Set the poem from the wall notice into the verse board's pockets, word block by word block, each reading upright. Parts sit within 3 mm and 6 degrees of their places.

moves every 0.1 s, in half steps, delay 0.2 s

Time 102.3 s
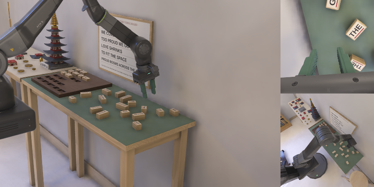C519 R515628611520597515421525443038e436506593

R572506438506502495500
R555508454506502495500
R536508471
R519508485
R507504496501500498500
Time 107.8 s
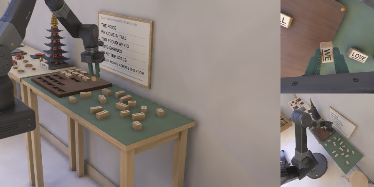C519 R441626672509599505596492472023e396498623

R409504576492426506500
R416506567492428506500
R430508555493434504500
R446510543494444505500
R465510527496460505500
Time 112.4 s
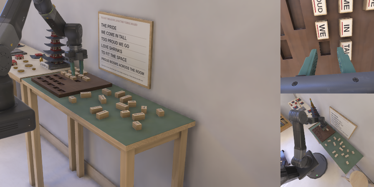C519 R420629689504600500578497563038e384504635

R592490412500508500500
R590492412500508500500
R592494414500508500500
R592496414500508500500
R590496414500508500500
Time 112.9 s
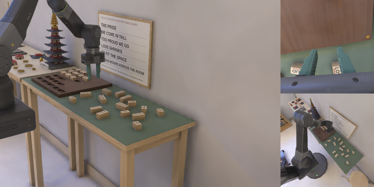C519 R445627666503600499582498557038e399499623

R590496414500508500500
R592498414500508500500
R592500414500510500500
R592500414500510500500
R592500414500508500500
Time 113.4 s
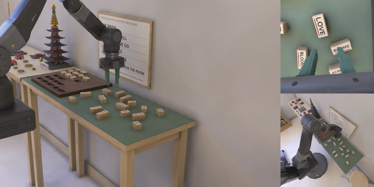C519 R471626643502600500586499550038e415500611

R590502414498508499500
R590502414498508499500
R589504416500508500500
R589504416500508500500
R586506419500508500500
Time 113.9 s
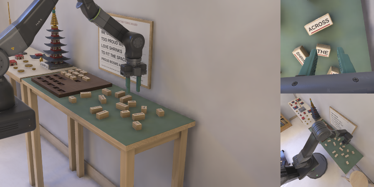C519 R497627619501600500590500543038e431505600

R580506425500508500500
R566506438501508498500
R549506452501506498500
R530506469498504499500
R517506484
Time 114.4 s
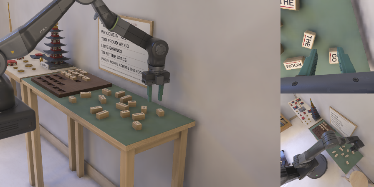C519 R519629598500600500593500536038e445515588

R506502493
hold
hold
hold
hold
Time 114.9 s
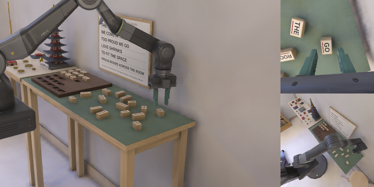C519 R524631593500600500594500534038e448519586

R498498501
R497498503
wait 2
R496498501
hold
R498498501
R498508499
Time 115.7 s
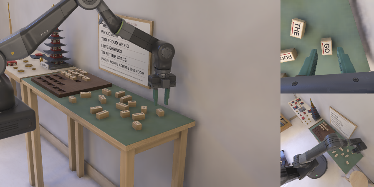C519 R524631593500600500594500534038e448519587

R497520497
R497528497
R498530499
R498524499
R498516499
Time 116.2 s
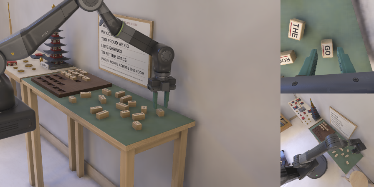C519 R524635593500600500594500534038e449521587

R496506499
hold
R498498501
R498498501500500500472
hold
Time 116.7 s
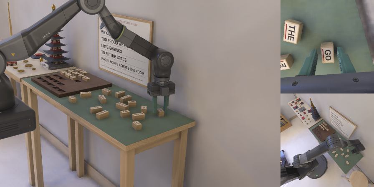C519 R524639593500600500594500534038e451523587

hold
hold
hold
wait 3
R498486499
R495470503
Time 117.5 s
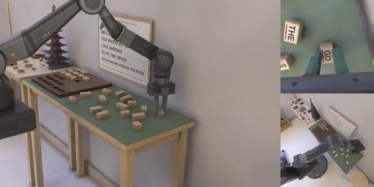C519 R524639593500600500594500534023e451523587

R481454515
R461446534
R435454558
R413472577500498500500
R405484585500494500500
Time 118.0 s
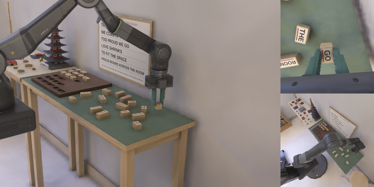C519 R520630597500600500594500534023e446516588

R402488586502492501500
R402492586502490501500
R402494586499490502500
R402494588499490502500
R404496587502490501500
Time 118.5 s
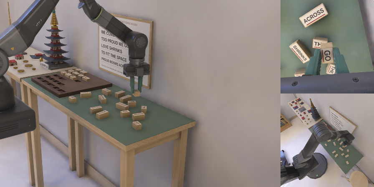C519 R495626620501600500592499539023e429504600

R404496587502490501500
R402498586500490500500
R402500586500490500500
R402500586502490501500
R405502585501490502500
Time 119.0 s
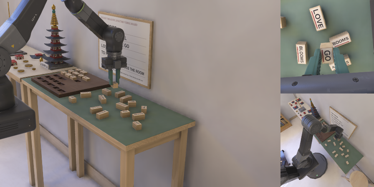C519 R468625644501600500588500548023e413499612

R405504585499490502500
R404504587500490500500
R405504585502490501500
R408506580502490501500
R416508575502490501500
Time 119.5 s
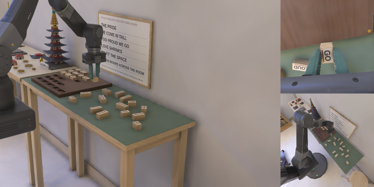C519 R441626668501600499583500556023e397499624

R430508563502492501500
R447508547501492502500
R465508527
R481510515500498500500
R492506506500498500500
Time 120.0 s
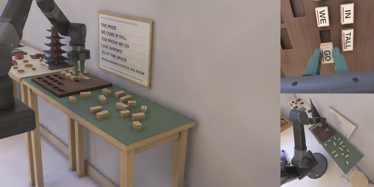C519 R420629687500600500577500563023e385503633

hold
hold
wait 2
R501498496
R502498494
hold
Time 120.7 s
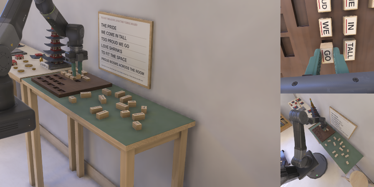C519 R417630690500600500576500564023e384504635

hold
hold
R501500498
R501504498501502498500
R500508500
R498508499
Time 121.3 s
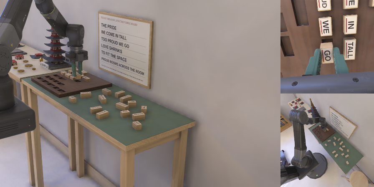C519 R418631689500600500577500564023e384504635

R500508500499500498500
R501510498
R499510498500500500500
R499508498
R501508498
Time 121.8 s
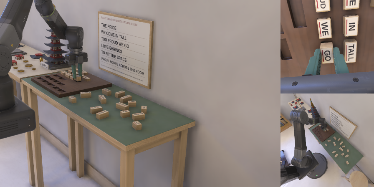C519 R418634690502600499577499564023e384506637

R501508498
R501508498
R501508498
R499506498
R499502498
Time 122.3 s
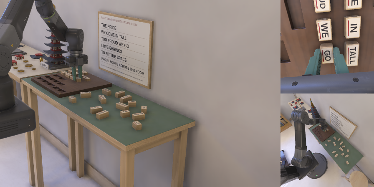C519 R418636690501600499577500564023e385508638

hold
hold
R501498498500500500515
hold
hold
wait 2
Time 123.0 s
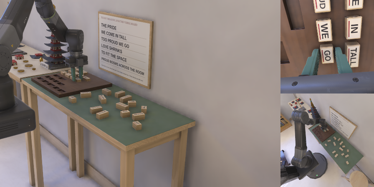C519 R418637690501600499577500564038e385508638

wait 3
R501486498
R504474495
R521462477
R545458459
R569466441
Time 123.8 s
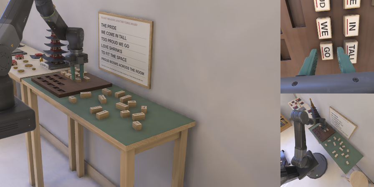C519 R418634689501600499577500564038e385507637

R584478426
R592490419
R592496419502500501500
R587502423
R581504430500500500500
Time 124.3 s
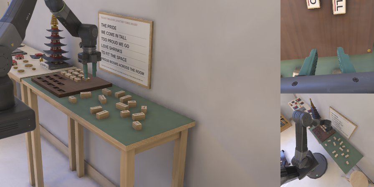C519 R440627671501600500577500564038e395500626

R567508440
R553510453
R534510468
R518508482500500500500
R506504493
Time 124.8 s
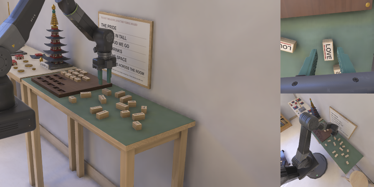C519 R459630655500600500577500564038e408501619

hold
hold
hold
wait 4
R499510498
R499522498
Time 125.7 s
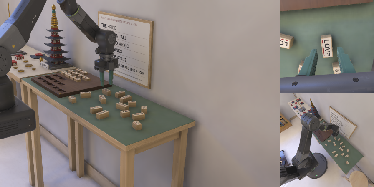C519 R460631653500600500577500564038e410502618

R499530498
R499532498
R499526498
R499514498
R499506498
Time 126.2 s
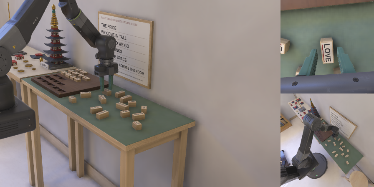C519 R460638653500600500577500564038e413505621

hold
hold
R500498500500500500472
hold
hold
R499498498
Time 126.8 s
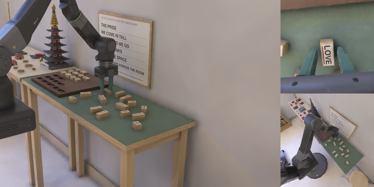C519 R460639653500600500577500564038e413507622

hold
hold
hold
hold
R498486499
R496472501
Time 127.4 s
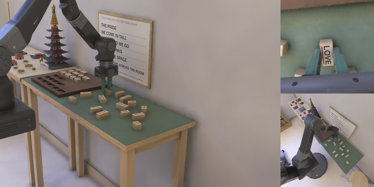C519 R460639653500600500577500564023e413507622

R482454511
R464446525
R437454546
R415470563
R402482572
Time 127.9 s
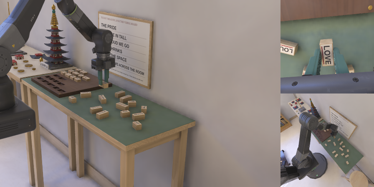C519 R454629657500600500577500564023e408501620

R400488573
R402492572
R402496572
R402500573
R402500573
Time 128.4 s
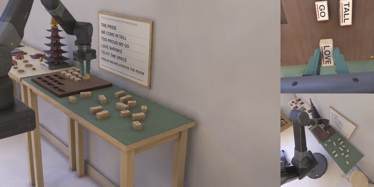C519 R428625677500600500577500564023e391498626

R402502572
R403504570
R406508566
R413508562502498501500
R429510552
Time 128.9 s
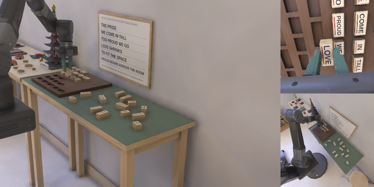C519 R401626698500600500577500564023e375503636

R447510541
R466510525
R480510511
R493504504
R498500499
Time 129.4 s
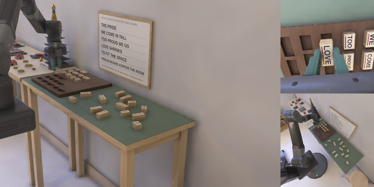C519 R385630710500600500577500564023e366509642

hold
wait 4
R501496496
hold
hold
hold
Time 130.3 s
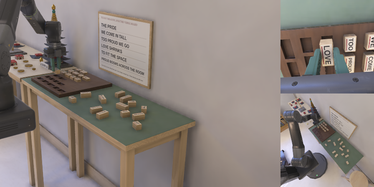C519 R385630710500600500577500564023e365510643

R501500498
R500504500
R500508500
R500510500
R500508500
R501508498
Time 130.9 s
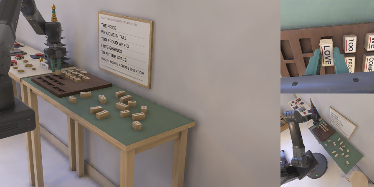C519 R385632710500600500577500564023e365511644

R501508498
R501508498
R499508498
R499508498
R499508498
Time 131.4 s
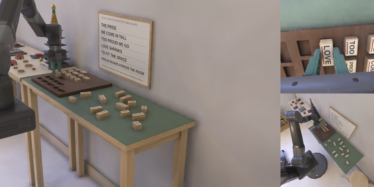C519 R385635710500600500577500564023e366512645

R501508498
R501506498
hold
hold
R499498498500500500515
